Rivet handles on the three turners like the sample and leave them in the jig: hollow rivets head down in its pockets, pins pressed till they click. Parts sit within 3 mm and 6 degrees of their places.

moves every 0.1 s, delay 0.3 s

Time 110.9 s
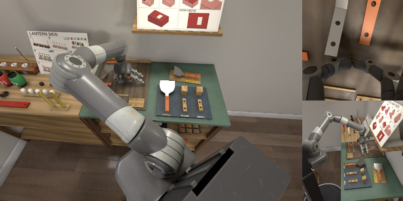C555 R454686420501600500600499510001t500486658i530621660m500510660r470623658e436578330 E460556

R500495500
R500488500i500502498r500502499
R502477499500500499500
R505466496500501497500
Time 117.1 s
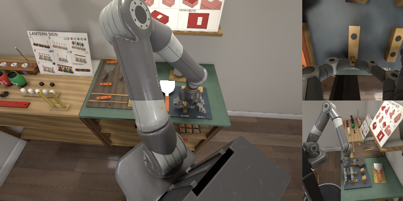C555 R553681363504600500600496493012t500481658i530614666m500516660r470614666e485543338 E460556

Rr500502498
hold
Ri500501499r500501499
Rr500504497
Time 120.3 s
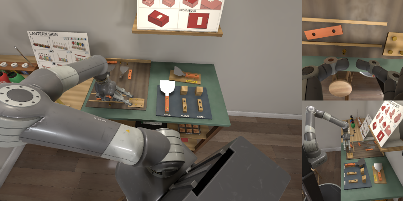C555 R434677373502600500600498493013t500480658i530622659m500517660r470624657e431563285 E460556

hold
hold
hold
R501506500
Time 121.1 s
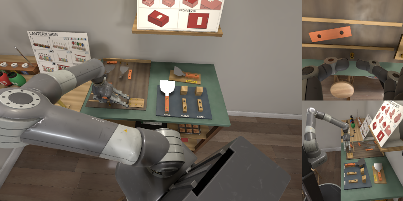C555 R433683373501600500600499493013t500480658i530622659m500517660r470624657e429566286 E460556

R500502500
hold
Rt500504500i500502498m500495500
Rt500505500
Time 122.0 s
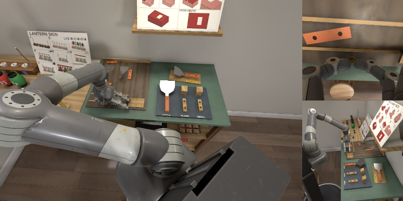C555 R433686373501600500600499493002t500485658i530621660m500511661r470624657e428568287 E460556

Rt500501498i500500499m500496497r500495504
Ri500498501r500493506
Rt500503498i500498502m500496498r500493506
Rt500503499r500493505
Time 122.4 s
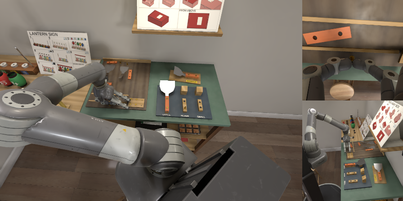C555 R433686373501600500600499493000t500486658i530621661m500509660r470624658e428568287 E460556

R500499500i500501499r500493505
R500493500
R501484500
R506475500500500498500
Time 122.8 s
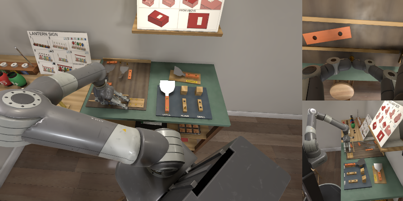C555 R433686373501600500600499493000t500486658i530616665m500509660r470613666e428568287 E460556

R514470500500500496500r500498501
R529477501500500496500
R543488502499500497500
R550495503499500497500
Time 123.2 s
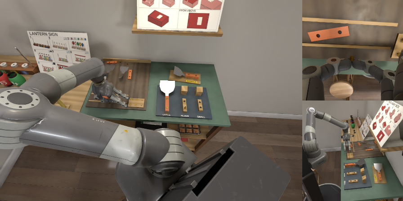C555 R436676373504600500600496493000t500486658i530613667m500509660r470611667e431562284 E460556

R550499502499500497500e505494510
R550500501500500496500e504496511
R550500501500500496500
R550500503500500496500
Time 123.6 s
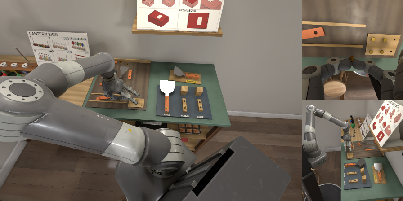C555 R456673373508600500599492493000t500486658i530613667m500509660r470610668e435557288 E460556

R550500502500501496500
R549500502500501496500
R550500502500500496500
R550500502499500496500
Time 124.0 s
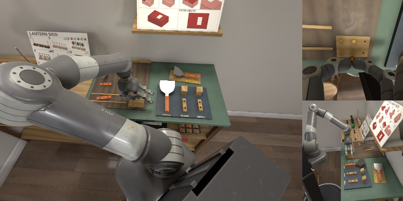C555 R478673374513599499599487493000t500486658i530613667m500509660r470610668e438554295 E460556

R549500502499500496500
R550500502500500496500
R550500502501500496500
R550499502500500496500
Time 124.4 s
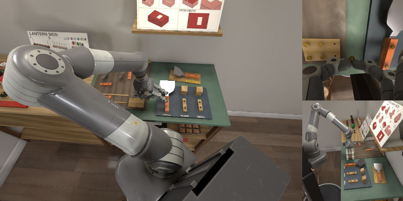C555 R501673375518598498598482493000t500486658i530613667m500509660r470610668e443552306 E460556

R549499502500500496500
R549500502500500496500
R550500501500500496500
R550500502500500496500
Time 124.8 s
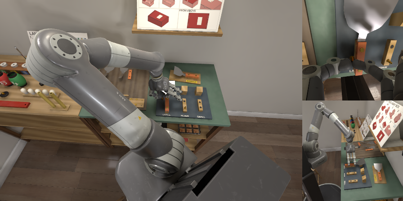C555 R526673376524597498597476493000t500486658i530613667m500509660r470610668e450551317 E460556

R548501502500500497500
R540505502500500496500
R531508501500500496500
R516510501
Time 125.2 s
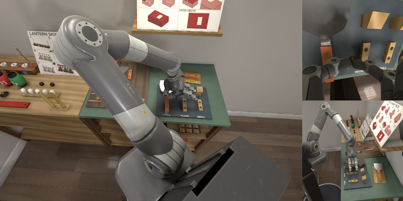C555 R545673376527596498596473493000t500486658i530613667m500509660r470610668e460551330 E460556

R505510500501500498500
R500507500
hold
R499500500
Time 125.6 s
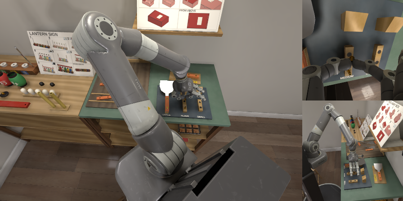C555 R554677376531595498595469493000t500486658i530613667m500509660r470610668e464553337 E460556

hold
Rt500503498m500497499
hold
hold
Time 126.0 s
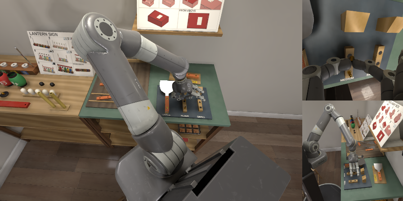C555 R554678376532595498595468493000t500486658i530613667m500509660r470610668e463554337 E460556

R500503500
R500506500
R501506500
R501504500
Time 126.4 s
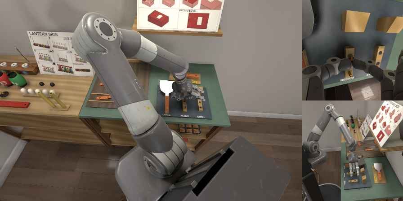C555 R553679376531595498595468493000t500486658i530613667m500509661r470610668e463554338 E460556

R500502500500500501500
R499501500
R498501500
R497500500
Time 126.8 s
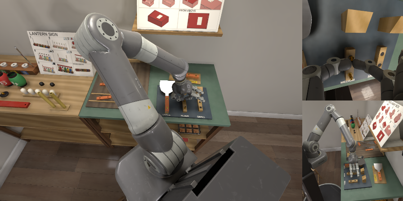C555 R554681376531595498595469493000t500486658i530613667m500509661r470610668e464554339 E460556

R498500500500500504500
R501501500500500508500
R504501500501500511500
R503501500501500513500
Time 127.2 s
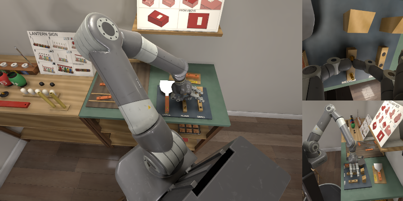C555 R553681376529596498596471493000t500486658i530613667m500509661r470610668e466553339 E460556

R504500500501500514500
R504500500501501513500
R502500500501500508500
R500500500
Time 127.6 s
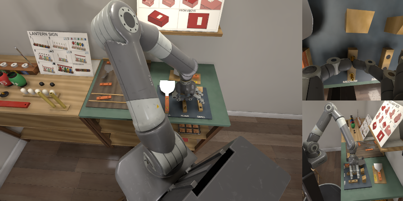C555 R554681376508600499599492493000t500486658i530613667m500509661r470610668e482547341 E460556

hold
hold
Rt500502499i500503498m500497499
Rt500501500i500501499m500499500
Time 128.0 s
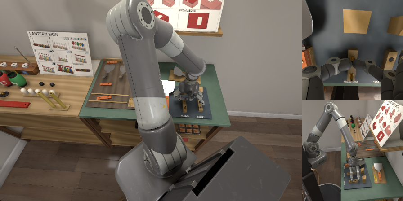C555 R554681376504600500600496493000t500486658i530613667m500509661r470610668e488545342 E460556

Rt500499500i500501500m500501500
Rt500497500i500499501m500502500
Rt500496500m500504500
Rt500495500m500505500
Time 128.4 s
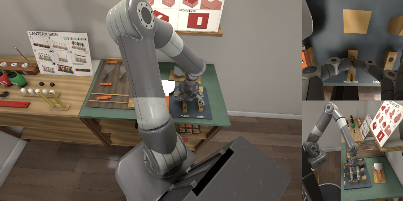C555 R554681376504600500600496493000t500486658i530614666m500510661r470610668e487545342 E460556

Rt500495500i500505496m500507500r500507495
Rt500497500i500509493r500510493
Rm500504499r500510493
Ri500507494r500508494
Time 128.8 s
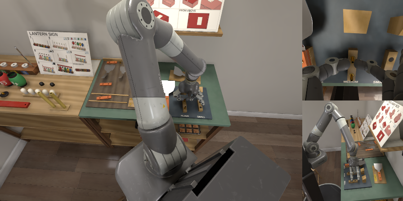C555 R554681376504600500600496493010t500481658i530614666m500515661r470611667e487545342 E460556

Rr500505496
Ri500503497
Rr500502498
hold
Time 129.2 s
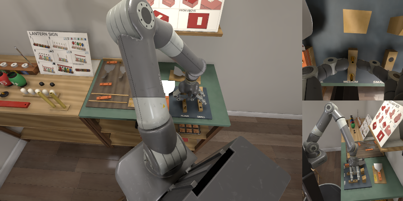C555 R554681376504600500600496493015t500480658i530623659m500518660r470622659e487545342 E460556

Ri500501499
R500499499t500496500m500504500
R500493497
R500486492
R499482479
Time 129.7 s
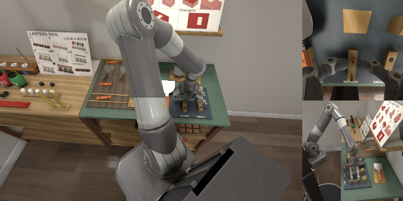C555 R554681376504600500600496493016t500479658i530624657m500519660r470624657e487545342 E460556

R495482468e495482470
R483482470e493479461
R469483480e498475452
R460489500499499500500e496483462
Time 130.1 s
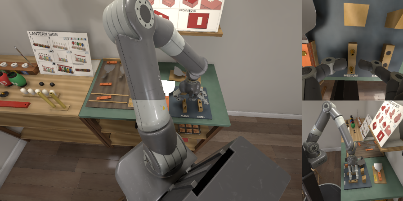C555 R553674368504600500600496493023t500476658i530624657m500522660r470624657e486539332 E460556

R456496518e485498483
R454499529499499500500
R453500530499499500500
R455500529500499500500
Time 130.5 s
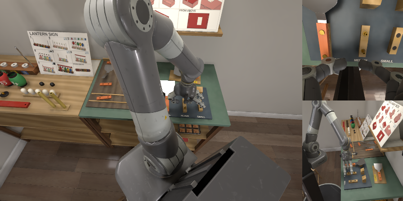C555 R539669366504600501600496494024t500476658i530624657m500522660r470624657e482532317 E460556

R455500529
R454500529500499501500
R455500529500498501500
R456500530
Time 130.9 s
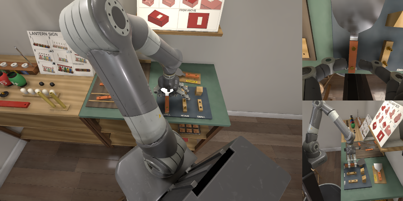C555 R520669378505600500600495495024t500476658i530624657m500522660r470624657e470537317 E460556

R455500530501499500500
R455500529501499500500
R455500529
R455500529500499501500
